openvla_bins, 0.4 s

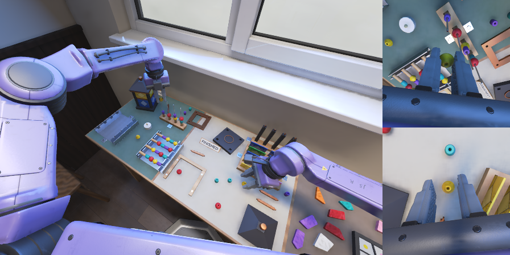R 211 205 567, -34 56 75, 4 -79 61, 34. L -139 -133 677, 1 62 78, 97 -19 14, 20. Base. Head 7 52. Camera 625, 0 -61 -79

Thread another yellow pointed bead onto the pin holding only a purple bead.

128 128 128 128 128 128 91 122 118 136 128 128 130 0 128 128 128 128 128
